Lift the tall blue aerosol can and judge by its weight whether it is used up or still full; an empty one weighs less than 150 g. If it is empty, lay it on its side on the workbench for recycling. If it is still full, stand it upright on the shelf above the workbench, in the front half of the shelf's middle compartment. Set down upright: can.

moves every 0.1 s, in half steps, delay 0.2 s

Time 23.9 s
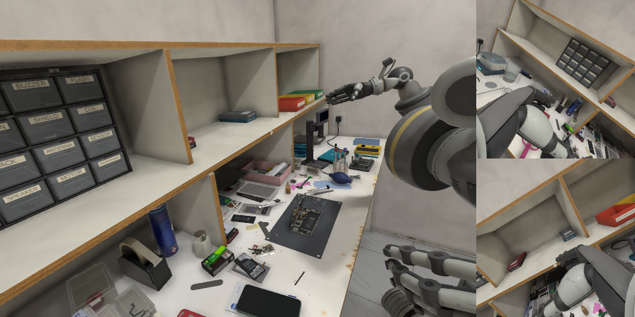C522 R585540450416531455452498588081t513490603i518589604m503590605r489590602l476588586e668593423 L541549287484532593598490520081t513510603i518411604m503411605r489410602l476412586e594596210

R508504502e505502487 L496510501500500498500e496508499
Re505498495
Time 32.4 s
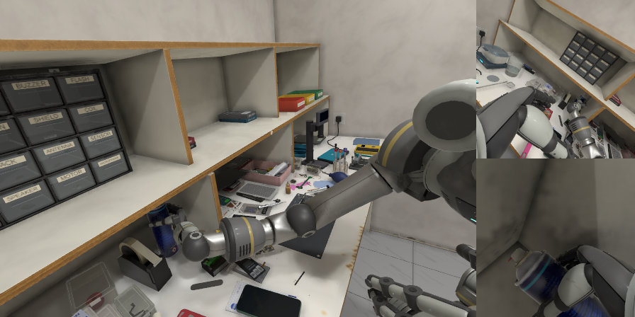C522 R424605397404500528528500596081t513490603i518589604m503590605r489590602l476588586e533613383 L538554287485532594597487520081t513510603i518411604m503411605r489410602l476412586e591602209

hold
Rt500502501i500498501m500498500r500498500l500499501
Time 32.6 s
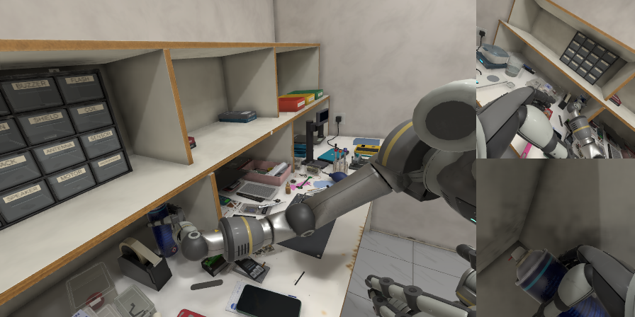C522 R423605397404500528528500596081t513490603i518589604m503590605r489590602l476588586e533612383 L538554287485532594597487520081t513510603i518411604m503411605r489410602l476412586e591602209

Rt500505501i500495501m500495500r500495500l500497502
Rt500504501m500495500r500495500
Rt500505500i500495500m500495500r500495500l500497502
Rt500506500i500495500m500495500r500495500l500496502
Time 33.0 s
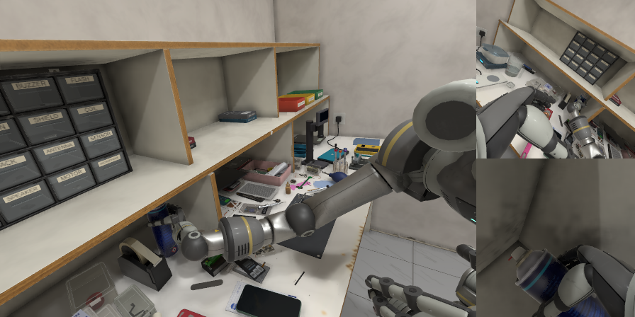C522 R423605397404500528528500596081t513492604i518586605m503587605r490587602l476587587e533613383 L538554287485532594597487520081t513510603i518411604m503411605r489410602l476412586e591602209

Ri500495500m500495500r500495500
Rt500506500i500495500m500495500r500495500l500497501
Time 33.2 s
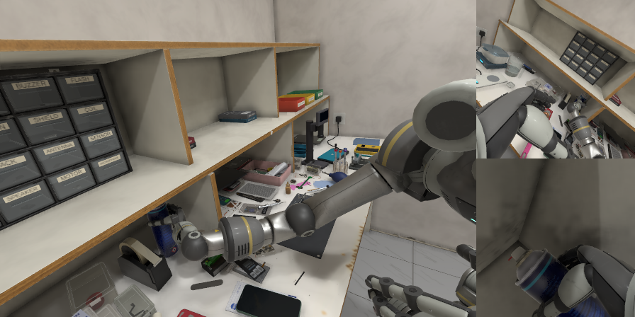C522 R423605397404500528528500596076t513495604i518583605m503584605r490584602l476585588e533613383 L538554287485532594597487520081t513510603i518411604m503411605r489410602l476412586e591602209

Rt500506500i500495500m500495500r500495500l500497501
Rt500506500i500495500m500495500r500495500
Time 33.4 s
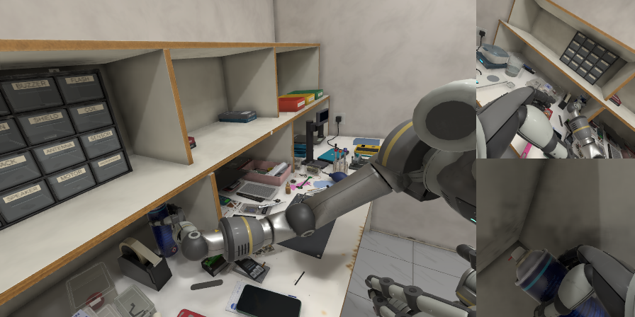C522 R423605397404500528528500596069t513499604i518579605m503581605r490581602l476582589e533613383 L538554287485532594597487520081t513510603i518411604m503411605r489410602l476412586e591602209

Rt500501500i500499500m500495500r500495500l501497502
Rt500502500m499500500r499500500l501494502
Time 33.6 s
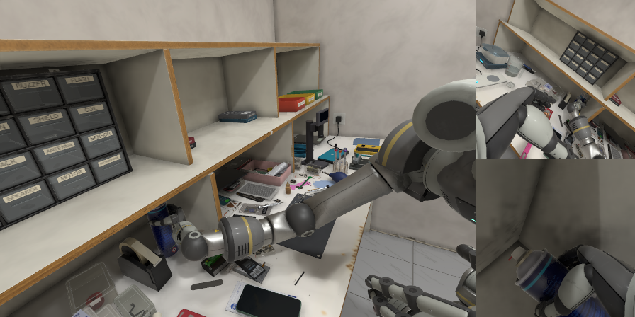C522 R423605397404500528528500596063t513501604i518576605m503578605r490578602l476580590e533613383 L538554287485532594597487520081t513510603i518411604m503411605r489410602l476412586e591602209

Rt500517500i500492500m500497500r500499500l500493502
Rt502533496i500484499m500493499r500497500
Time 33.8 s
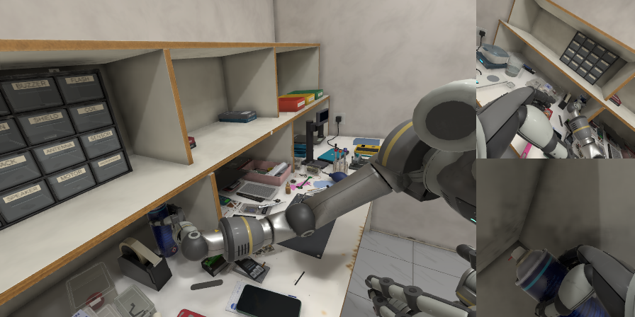C522 R423605397404500528528500596062t513501604i518576605m503576605r490576602l476579590e533613383 L538554287485532594597487520081t513510603i518411604m503411605r489410602l476412586e591602209

Rt503543491i499478498m501489499r501494500l500497501
Rt503541491
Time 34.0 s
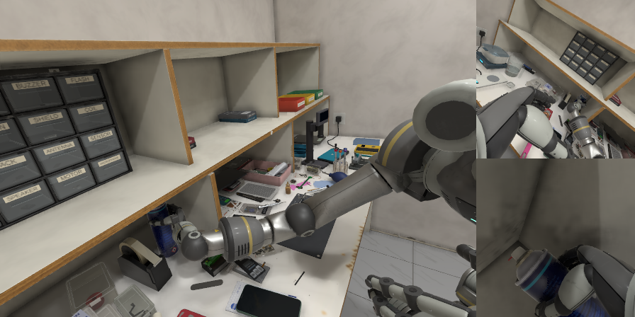C522 R423605397404500528528500596061t513502604i518575605m503576605r489576602l477574592e533612383 L538554287485532594597487520081t513510603i518411604m503411605r489410602l476412586e591602209

R500492500t503542490i499477498m500488499
R500484500
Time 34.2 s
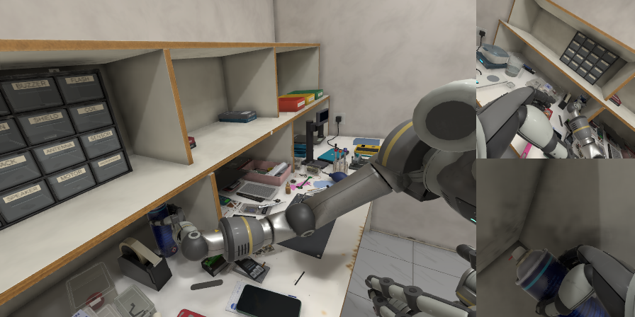C522 R423605397404500528528500596059t513504604i518575605m503575605r489576602l477574592e533613383 L538554287485532594597487520081t513510603i518411604m503411605r489410602l476412586e591602209

R500472500t503541490r500494500l501498500
R500466500
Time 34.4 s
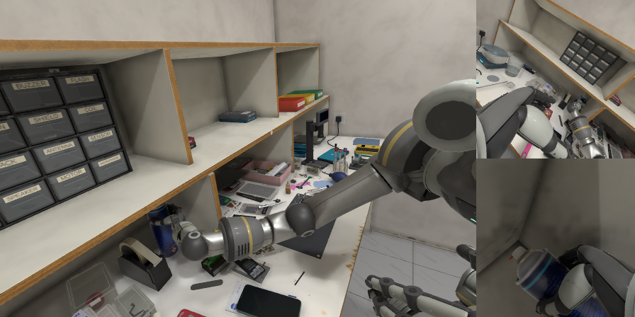C522 R423605397404501528528500596058t513504605i517575605m503575605r490576602l477574592e533613383 L538554287485532594597487520081t513510603i518411604m503411605r489410602l476412586e591602209

R500468500
R500474500
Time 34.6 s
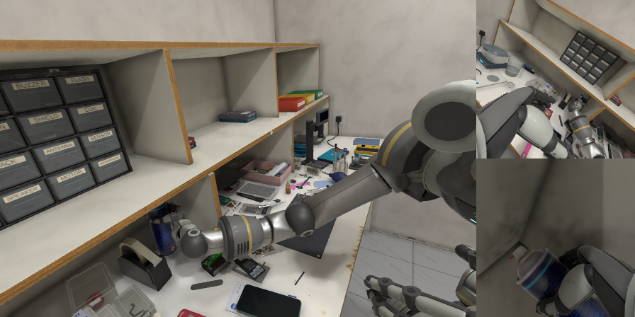C522 R423603397404500528528500596058t513504605i517575605m503575605r489575602l476574592e532612383 L538554287485532594597487520081t513510603i518411604m503411605r489410602l476412586e591602209

Rl500497501
R502494498
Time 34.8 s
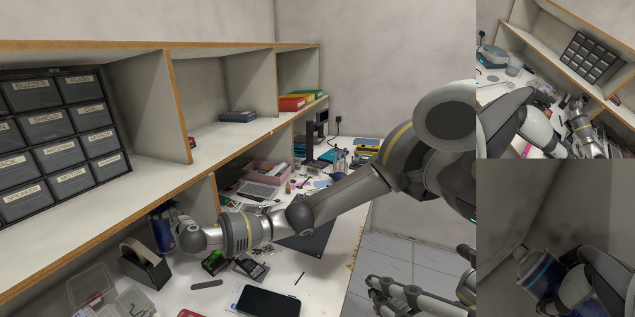C522 R423599397404500528528500596058t513504605i517575605m503575605r489575602l477574592e532611384 L538554287485532594597487520081t513510603i518411604m503411605r489410602l476412586e591602209

hold
R500498500
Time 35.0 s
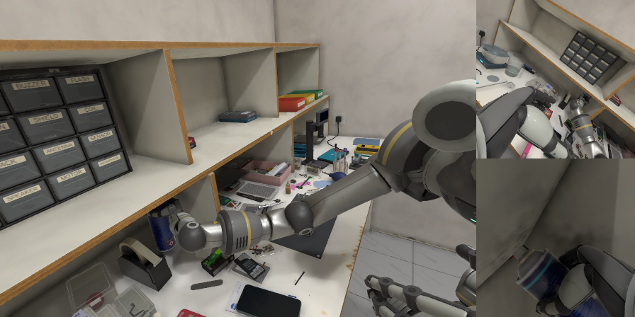C522 R423598397404500528528500596058t513504605i517575605m503575605r489575602l477574592e532611384 L538554287485532594597487520081t513510603i518411604m503411605r489410602l476412586e591602209

R502498498
R511498488500502500500
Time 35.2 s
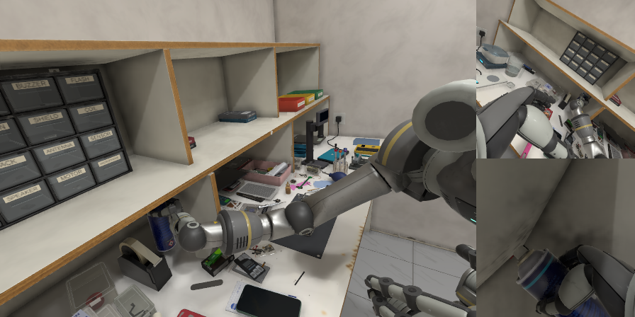C522 R423598397404500528528500596058t513504605i516575605m502575605r489575602l476573592e532611384 L538554287485532594597487520081t513510603i518411604m503411605r489410602l476412586e591602209

R521498476502508498500
R530496461502512498500t501541489l501498500e503506482
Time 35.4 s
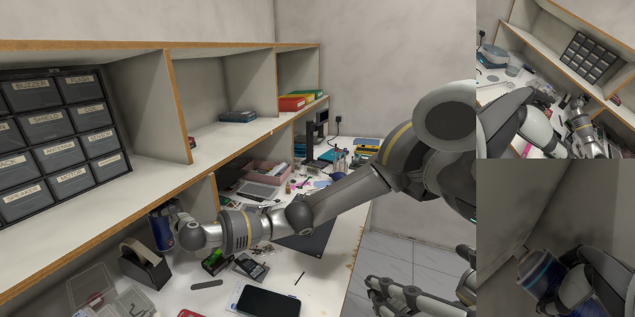C522 R423597397404500528528500596058t513504605i516575605m502575605r489575602l476573592e532611384 L538554287485532594597487520081t513510603i518411604m503411605r489410602l476412586e591602209

R538496452502514498500e504508478
R543496447502514498500
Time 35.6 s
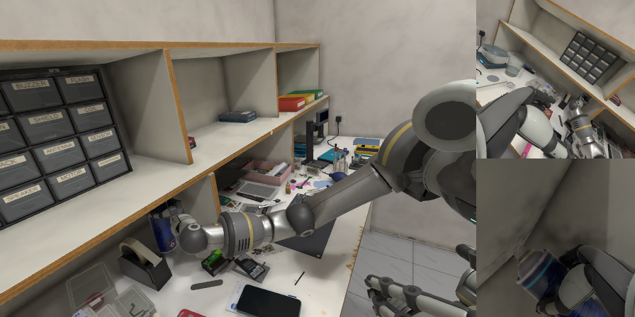C522 R425598395405501530530499595058t513504605i516575605m502575605r489575602l476573592e532612382 L538554287485532594597487520081t513510603i518411604m503411605r489410602l476412586e591602209

R545496448502514498500
R547492448500514500500
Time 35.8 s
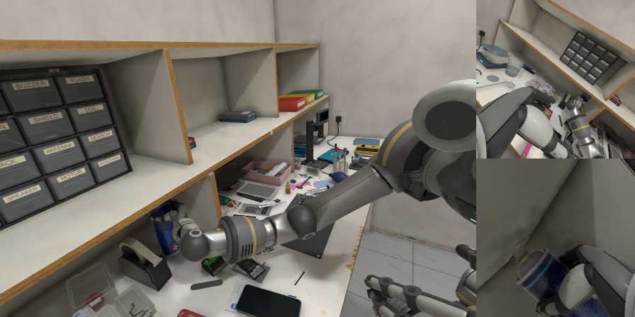C522 R430597390406501535535498594058t512504604i516575605m502575605r489575602l477574592e533613380 L538554287485532594597487520081t513510603i518411604m503411605r489410602l476412586e591602209

R547490448500512500500
R544492441500510500500t503541490i501477497l500496501
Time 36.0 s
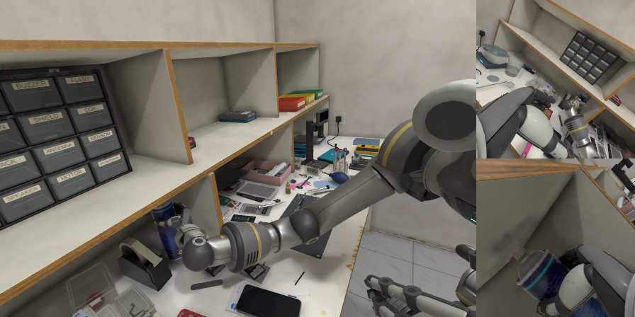C522 R435597384408501540540497592058t512504604i516575605m502575605r489575602l477574591e534615377 L538554287485532594597487520081t513510603i518411604m503411605r489410602l476412586e591602209

R541494435
R539494426500504502500
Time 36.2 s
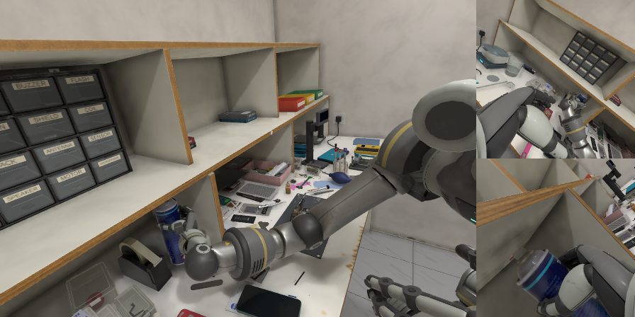C522 R440596379410501544544498590058t512504604i516575605m502575605r489575602l477574591e535616374 L538554287485532594597487520081t513510603i518411604m503411605r489410602l476412586e591602209

R536496421
R534496419500500500500e506498460
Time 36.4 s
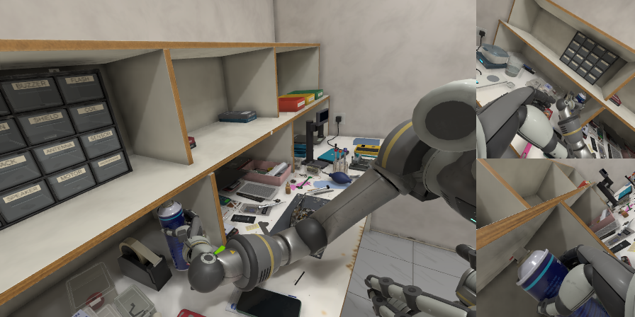C522 R445596372411501546546498589058t512504604i517574605m503575605r489575602l476573592e536618370 L538554287485532594597487520081t513510603i518411604m503411605r489410602l476412586e591602209

R534492421
R535464436500496500500
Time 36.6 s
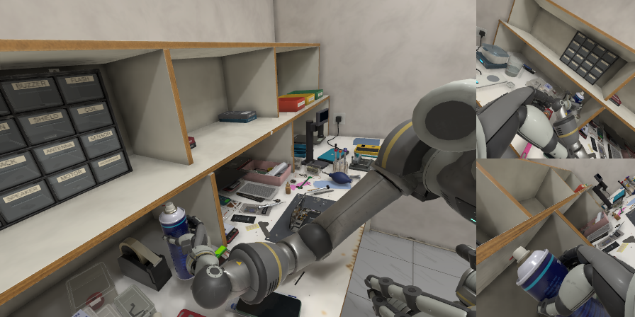C522 R449595363412501547547498588058t512504604i517574605m503575605r489575602l476573592e537618364 L538554287485532594597487520081t513510603i518411604m503411605r489410602l476412586e591602209

R536434452500494500500
R532410482500494500500
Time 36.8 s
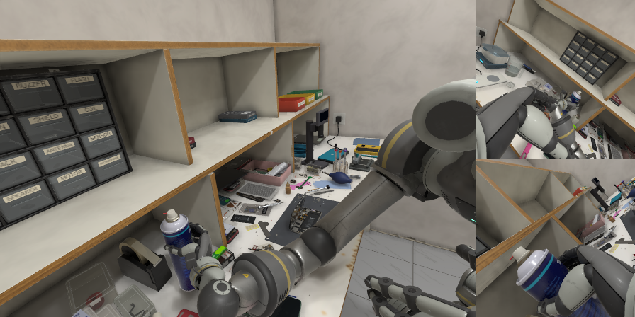C522 R453595354412501547547498588058t512504604i517574605m503575605r489575602l476573592e538618360 L538554287485532594597487520081t513510603i518411604m503411605r489410602l476412586e591602209

R526398503500494500500
R524392515502494500500e476474518
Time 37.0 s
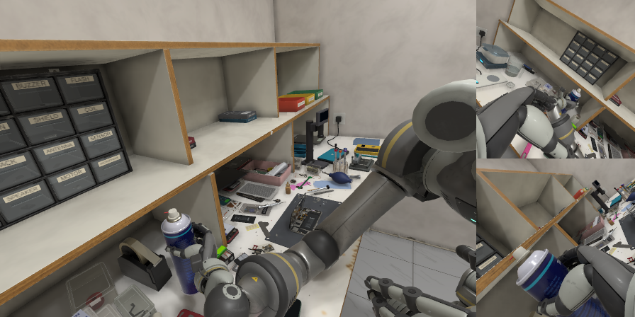C522 R457588349411501545545498589058t512504604i517574605m503575605r489575602l476573592e538617358 L538554287485532594597487520081t513510603i518411604m503411605r489410602l476412586e591602209

R524390515502494500500e472466517
R525392517500494500500e473462513
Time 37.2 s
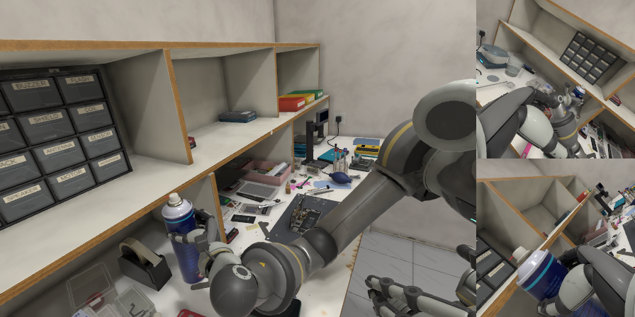C522 R460577349410502543543498590058t512504604i517574605m503575605r489575602l476573592e536615358 L538554287485532594597487520081t513510603i518411604m503411605r489410602l476412586e591602209

R526392522500492502500e475460511
R526396534500494502500e476462518
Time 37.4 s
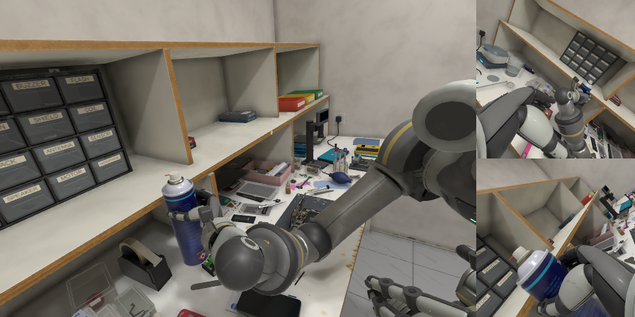C522 R462565351409501541541497591058t512504604i517574605m503575605r489575602l476573592e533611360 L538554287485532594597487520081t513510603i518411604m503411605r489410602l476412586e591602209

R528404546500494500500e477462524
R531414561500494500500
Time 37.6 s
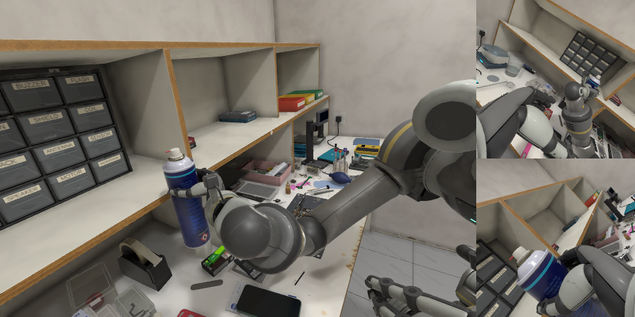C522 R465553353407501538538498592058t512504604i517574605m503575605r489575602l476573592e530607361 L538554287485532594597487520081t513510603i518411604m503411605r489410602l476412586e591602209

R532422574t504541490i500478498m501488498l500497501
R532434586500496500500
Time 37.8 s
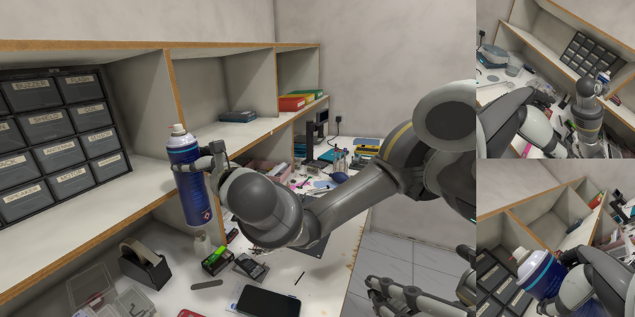C522 R468543358407501536536498593058t512504604i517574605m503575605r489575602l476573592e528603364 L538554287485532594597487520081t513510603i518411604m503411605r489410602l476412586e591602209

R531446592e491484557
R528452597502498500500l500499500e495486558
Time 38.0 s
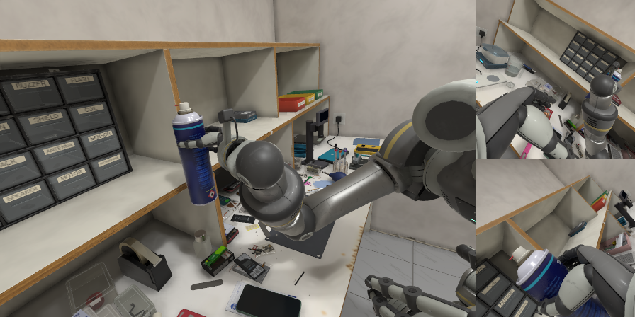C522 R472534366406501534534498594058t512504604i517574605m503575605r489575602l476573592e526600368 L538554287485532594597487520081t513510603i518411604m503411605r489410602l476412586e591602209

R525458599e499496536
R519470600500498500500e503508517
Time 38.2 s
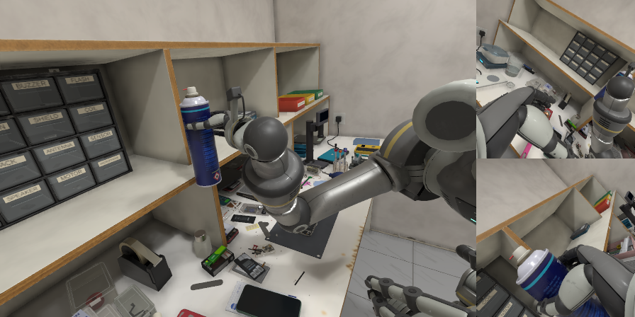C522 R475528376406502533533498594058t513504604i517574605m503575605r489575602l476573592e525598374 L538554287485532594597487520081t513510603i518411604m503411605r489410602l476412586e591602209

R508480602e505510517
R502488604l500497501
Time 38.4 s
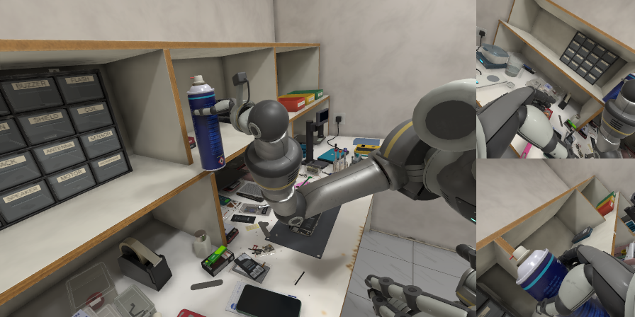C522 R477524387405501532532497595058t513504604i517575605m503575605r489575602l476574592e525597378 L538554287485532594597487520081t513510603i518411604m503411605r489410602l476412586e591602209

R496498603500502502500
R488508600
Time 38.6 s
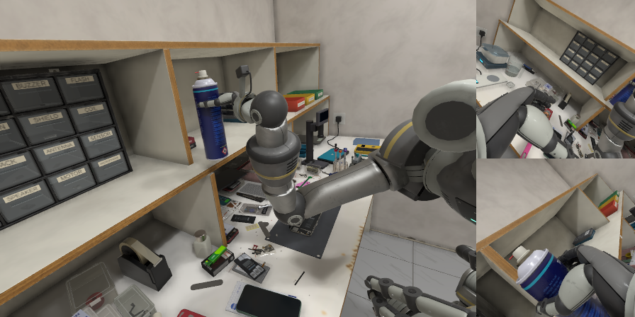C522 R478522398405502531531497595058t513504604i517575605m503575605r489575602l476574592e525598380 L538554287485532594597487520081t513510603i518411604m503411605r489410602l476412586e591602209

R483512598500504500500l500499500e515512556
R483514597e515510556
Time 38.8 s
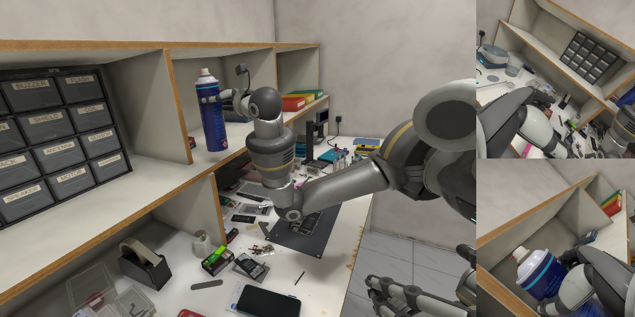C522 R478521410405501532532498595058t513504604i517575605m503575605r489575602l476573592e526599385 L538554287485532594597487520081t513510603i518411604m503411605r489410602l476412586e591602209

R484516593e517510548
R486522569500502500500e517516536
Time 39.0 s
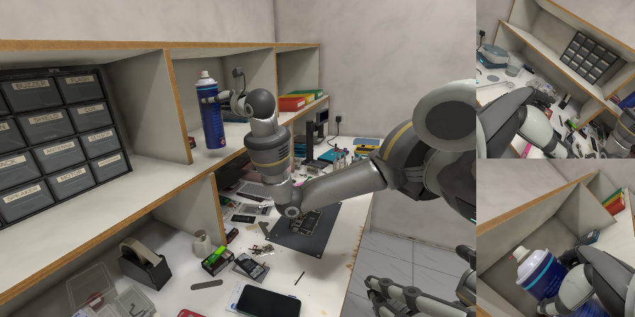C522 R475523421405501533533498595058t513504604i517574605m503575605r489575602l476573592e528600391 L538554287485532594597487520081t513510603i518411604m503411605r489410602l476412586e591602209

R493524546m501488498l500497501
R498524522
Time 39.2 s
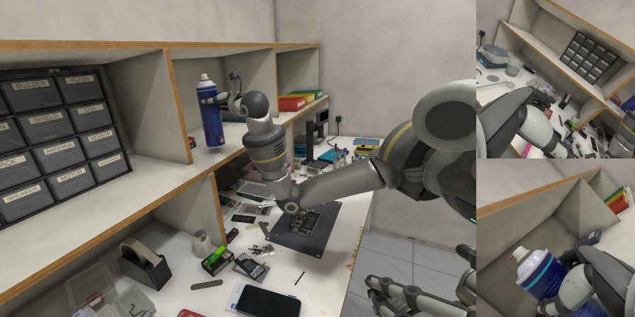C522 R473525431406501533533498594058t513504604i517575605m503575605r489575602l476574592e529602397 L538554287485532594597487520081t513510603i518411604m503411605r489410602l476412586e591602209

R501518506
Rl500499500
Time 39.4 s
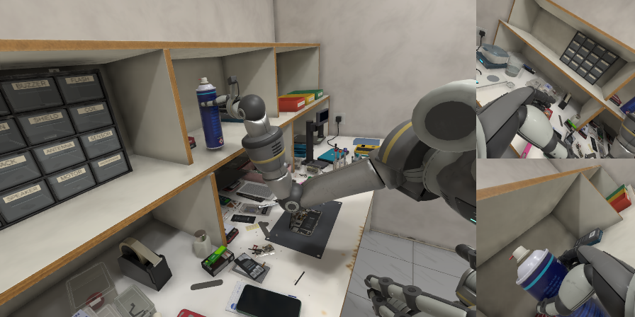C522 R472528437406501534534498594058t513504604i517575605m503575605r489575602l476574592e531604400 L538554287485532594597487520081t513510603i518411604m503411605r489410602l476412586e591602209

R500500498
hold
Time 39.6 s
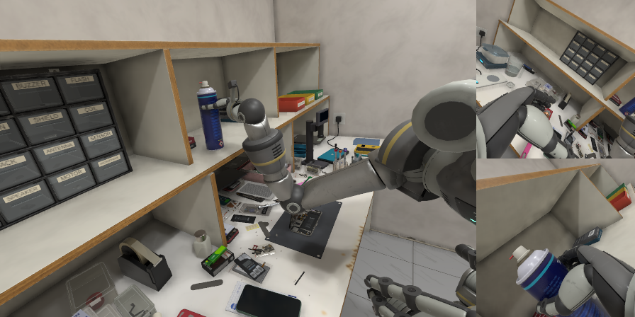C522 R472530438406501534534498594058t513504604i517575605m503575605r489575602l476573592e532606400 L538554287485532594597487520081t513510603i518411604m503411605r489410602l476412586e591602209

hold
Rt501532495i500482499m500491499r500496500l500499500
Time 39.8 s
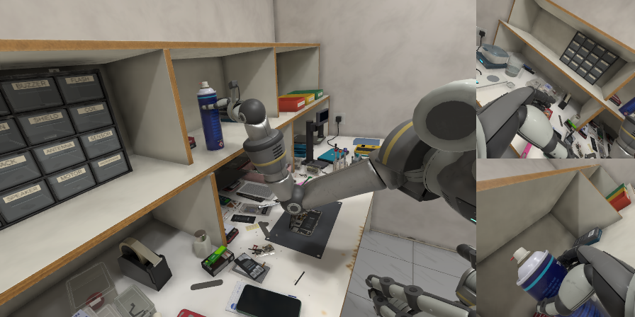C522 R472530437406501534534497594058t513504604i518575605m503575605r489575602l476573592e532606400 L539554287485532594597487520081t513510603i518411604m503411605r489410602l476412586e591602209

R498502500t500511500i500494500m500497500r500499500
Rt500499500i499500500m500501500r500501500l500501500
Ri500501500l500499500
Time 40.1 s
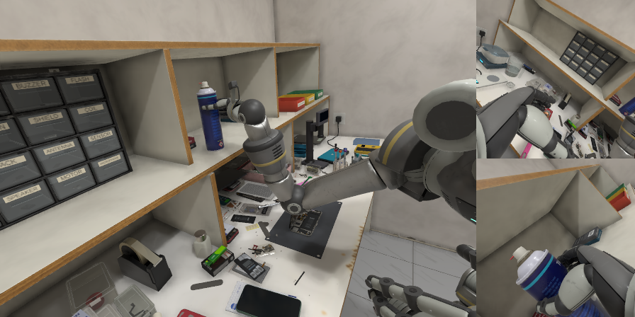C522 R472530437406501534534497594059t513504604i518575605m504575605r489575602l477573592e532606400 L538554287485532594597487520081t513510603i518411604m503411605r489410602l476412586e591602209

Rm500501500r500501500l500501500 L500500500
Rt499500500i500501500r500501500l500502500
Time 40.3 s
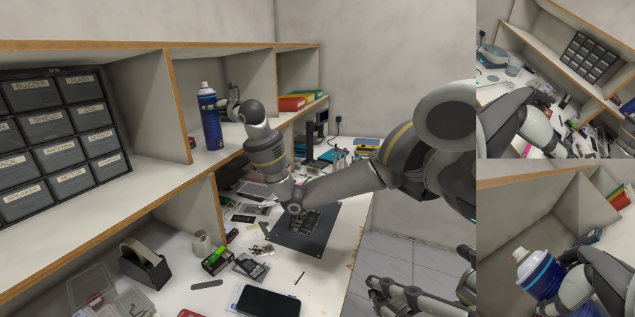C522 R472530437406501534534497594062t513502604i518576605m504576605r489576602l477574592e532606400 L538554287485532594597487520081t513510603i518411604m503411605r489410602l476412586e591602209

Rt500498500i500503500m500503500r500503500
Rt500494499i500506500m500507500r500506500l500505498
Rt500492500i500509500m500509500r500508500l500507497
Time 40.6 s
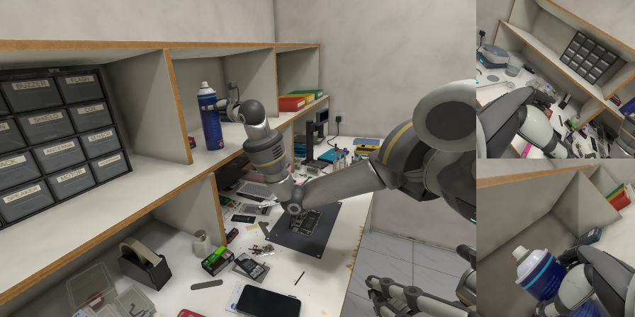C522 R472531437406501534534497594063t513502604i518577605m504577605r489577602l477575592e532606400 L538554287485532594597487520081t513510603i518411604m503411605r489410602l476412586e591602209

Rt500492500i500506500m500510500r500510500l500509496
Rt500493499i500505499m500506500
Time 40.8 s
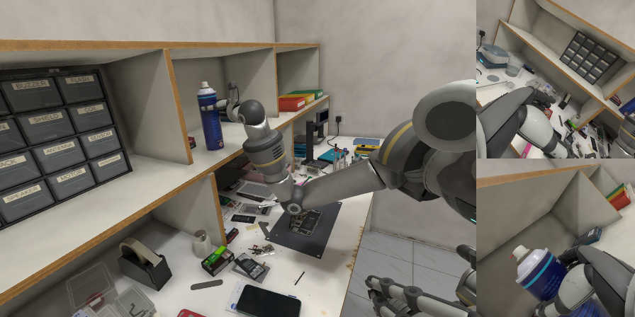C522 R472531437406501534534498594068t513499604i518580605m504580605r489580602l477576591e532606400 L538554287485532594597487520081t513510603i518411604m503411605r489410602l476412586e591602209

Rl500506497
Rl500504498
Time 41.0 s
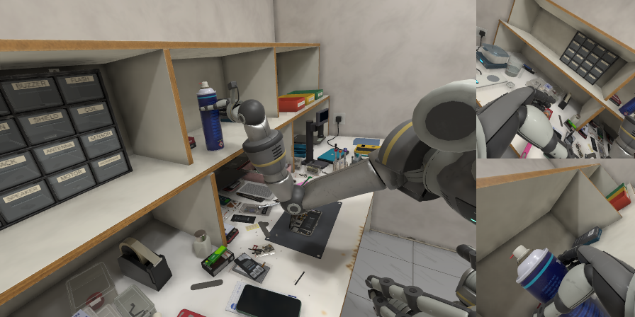C522 R472531437406501534534498594081t513493604i518587605m504587605r489586602l477581589e532606400 L538554287485532594597487520081t513510603i518411604m503411605r489410602l476412586e591602209

hold
hold
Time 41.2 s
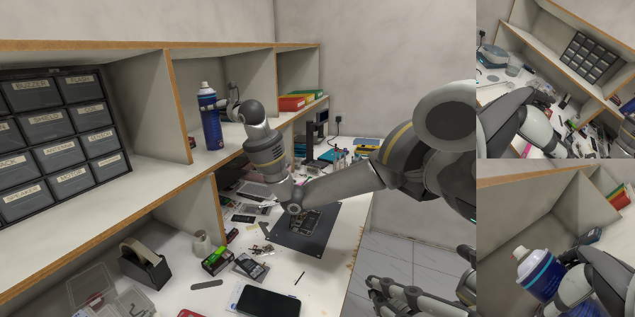C522 R472530437406501534534498594081t513490603i518589604m504589605r489589602l477585587e532606400 L538554287485532594597487520081t513510603i518411604m503411605r489410602l476412586e591602209

hold
hold
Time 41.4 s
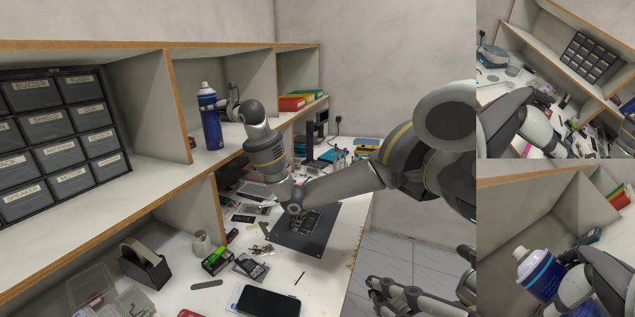C522 R472530437406501534534498594081t513489603i518589604m504589605r489590602l477588586e532606400 L538554287485532594597487520081t513510603i518411604m503411605r489410602l476412586e591602209

hold
R502500498
R513496494
R529492489
R549488481
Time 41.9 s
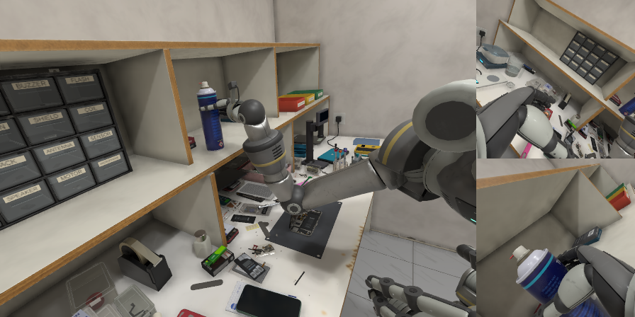C522 R472530437406501534534498594081t513489603i518589604m504589605r489590602l477588586e532606400 L538554287485532594597487520081t513510603i518411604m503411605r489410602l476412586e591602209

R561482469
R561472451e490486490
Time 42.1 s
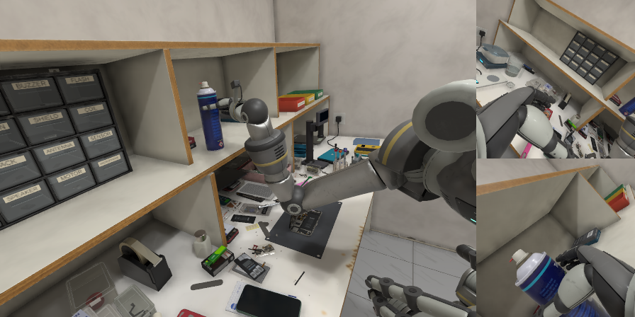C522 R475530436406501534534498594081t513489603i518589604m504589605r489590602l477588586e532606399 L538554287485532594597487520081t513510603i518411604m503411605r489410602l476412586e591602209

R550466432e482474480
R540464422e474468466
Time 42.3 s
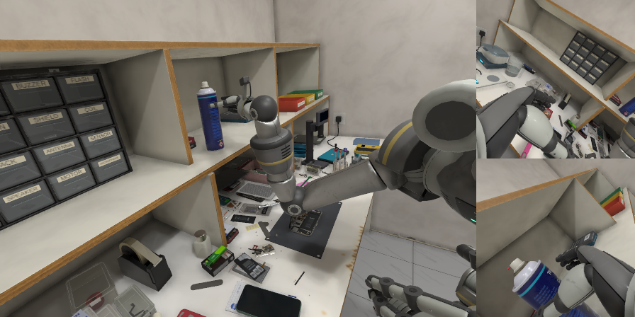C522 R482528433406501534534498594081t513489603i518589604m504589605r489590602l477588586e532606398 L538554287485532594597487520081t513510603i518411604m503411605r489410602l476412586e591602209

R528466422e470466445
R518472440e474476434
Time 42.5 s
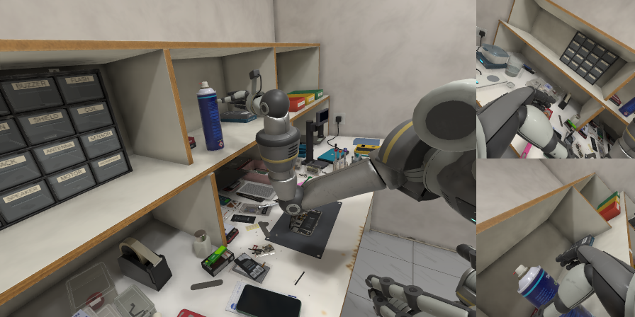C522 R488524426406501534534498594081t513489603i518589604m504589605r489590602l477588586e530603396 L539554287485532594597487520081t513510603i518411604m503411605r489410602l476412586e591602209

R512482462e483486440
R507492483e492494466
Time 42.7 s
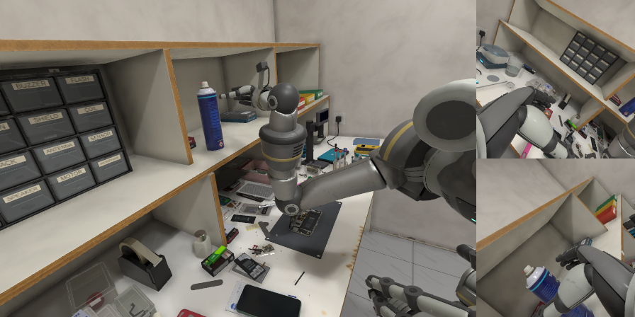C522 R491520417406501534534498594081t513489603i518589604m504589605r489590602l477588586e527600391 L538554287485532594597487520081t513510603i518411604m503411605r489410602l476412586e591602209

hold
hold
